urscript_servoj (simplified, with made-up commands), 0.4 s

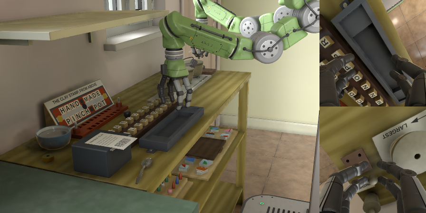R joints 20 2 59 54 115 154 30, 519 -355 112, 1 -1 -100, 42 91 0, 15, tips 19 -16 147, 18 16 146, -18 17 147, -18 -18 147. L joints 28 -36 81 67 122 145 59, 383 358 79, 0 0 -100, -82 57 0, 73, tips 19 45 146, 18 -44 146, -18 -44 146, -18 45 146. Torso joints 695. Base. Camera -61 1462 453, 39 -87 -31, -91 -40 -3
right: servoj([0.3442, 0.0397, 1.0340, 0.9467, 2.0001, 2.6883, 0.5158])
right: rq_move(224)
right: set_thumb([0.019, -0.016, 0.147])
right: set_index([0.018, 0.016, 0.146])
right: set_middle([-0.018, 0.017, 0.147])
right: set_ring([-0.018, -0.018, 0.147])
left: servoj([0.4900, -0.6343, 1.4203, 1.1611, 2.1272, 2.5392, 1.0257])
left: rq_move(108)
left: set_thumb([0.019, 0.045, 0.146])
left: set_index([0.018, -0.044, 0.146])
left: set_middle([-0.018, -0.044, 0.146])
left: set_ring([-0.018, 0.045, 0.146])
set_torso([0.695])
set_base([0.000, 0.000, 0.0000])

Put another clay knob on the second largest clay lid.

right: servoj([0.1606, -0.0848, 1.2437, 0.9062, 1.8416, 2.8634, 0.5393])
right: rq_move(222)
right: set_middle([-0.018, 0.016, 0.147])
right: set_ring([-0.018, -0.016, 0.146])
left: rq_move(106)
left: set_thumb([0.019, 0.044, 0.146])
left: set_index([0.018, -0.045, 0.147])
set_base([0.000, 0.000, 0.0002])
